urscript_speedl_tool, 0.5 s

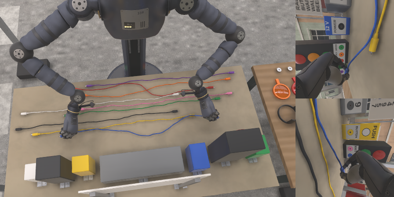R -399 1228 307, -67 67 -32, 37 -7 -93, 2, tips 14 35 124, 16 58 125, 6 44 67, -10 40 59, -21 39 54. L 386 1216 408, 74 65 -15, 14 7 99, 1, tips 14 -35 124, 16 -59 125, 6 -44 67, -10 -40 60, -21 -39 54. Base. Camera 1274, 2 92 39, 100 -2 0

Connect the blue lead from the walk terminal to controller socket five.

speedl(in_tool([-0.041, 0.023, -0.009, -0.37, 0.00, -0.50]), a=5) # right
rq_move(254) # right
set_thumb([0.000, 0.000, 0.000]) # right
set_index([0.000, 0.000, 0.000]) # right
set_middle([0.000, 0.000, -0.007]) # right
set_ring([0.000, 0.002, -0.002]) # right
set_little([-0.001, 0.002, -0.005]) # right
speedl(in_tool([0.096, -0.076, -0.176, 0.50, -0.13, 0.38]), a=5) # left
rq_move(255) # left
set_thumb([0.000, 0.000, 0.000]) # left
set_index([0.000, 0.000, 0.000]) # left
set_middle([0.000, 0.000, -0.007]) # left
set_ring([-0.002, -0.003, -0.006]) # left
set_little([-0.001, -0.002, -0.003]) # left
set_base([0.000, 0.000, 0.000])
